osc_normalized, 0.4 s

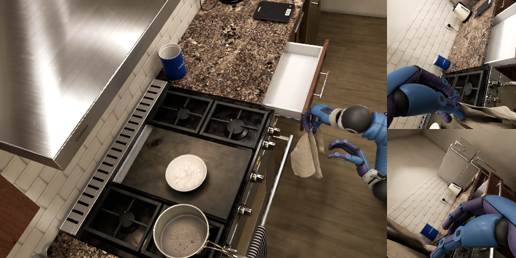R 820 -38 1038, 76 -62 20, -63 -77 0, 37, tips 15 16 145, 23 68 142, 6 69 142, -11 69 138. L 896 -74 1197, 21 -18 -96, -8 98 -20, 0, tips 14 -37 144, 22 -51 143, 6 -52 143, -10 -44 138. Camera 1418 565 2310, -9 -61 -79, -92 36 -17

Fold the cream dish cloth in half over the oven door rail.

[0.175, -0.129, 0.040, 0.000, 0.000, 0.000, 0.43, 0.000, -0.010, 0.002, 0.006, 0.003, 0.005, 0.000, 0.003, 0.009, 0.000, -0.006, 0.000, 0.000, 0.001, 0.000, 0.000, 0.000, 0.000, 1.00, 0.000, 0.000, 0.000, 0.000, 0.000, 0.000, 0.000, 0.000, 0.000, 0.000, 0.000, 0.000]
